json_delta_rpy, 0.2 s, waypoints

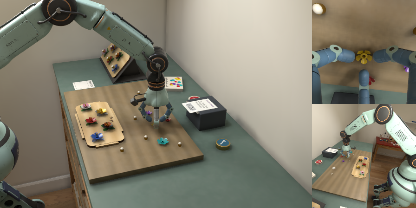R 562 -127 34, 0 1 -100, 32 95 1, 33, tips 0 -25 133, 21 12 132, -21 12 132. Base. Camera 172 -1209 761, 30 82 -49, 94 -33 1

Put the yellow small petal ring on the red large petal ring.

{"arm": {"position": {"x": -0.9, "y": 0.3, "z": -9.0}, "rotation": {"roll": 0.0, "pitch": -0.1, "yaw": 0.0}, "thumb": {"thumb_x": 0.0, "thumb_y": -0.2, "thumb_z": 0.0}, "index": {"index_x": 0.1, "index_y": 0.1, "index_z": -0.1}, "middle": {"middle_x": 0.0, "middle_y": 0.1, "middle_z": -0.1}}, "base": {"forward": 0.1, "left": 0.0, "turn_left": 0.0}}
